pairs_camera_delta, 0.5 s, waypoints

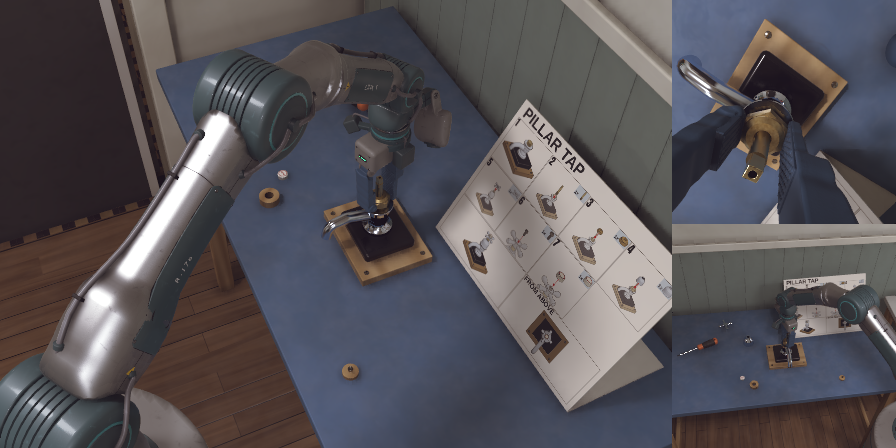R 89 -57 1432, 1 64 77, 75 -51 42, 36. Base. Camera 2000, -1 -64 -77

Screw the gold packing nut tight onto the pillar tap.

position x=+4 y=+14 z=-12 rotation rx=-0.1 ry=+36.1 rz=+42.8 grip=-36 | base forward=+0 left=+0 turn_left=+0.0
